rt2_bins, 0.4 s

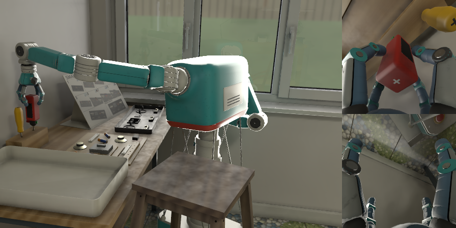R 152 -253 553, -2 2 -100, 99 13 -2, 126, tips 0 -73 123, 72 0 123, 0 72 123, -72 0 123. L 526 601 929, 2 1 -100, -43 90 0, 55, tips 0 34 123, 34 0 123, 0 -34 123, -34 0 123. Base. Camera -739 1339 1291, 56 -78 -29, -81 -59 3

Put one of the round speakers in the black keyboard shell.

0 128 128 128 128 128 128 0 128 128 128 128 128 128 128 128 128 128 128 128 112 121 169 127 130 126 143 128 128 128 128 128 128 128 128 128 128 128 128 128 128 128
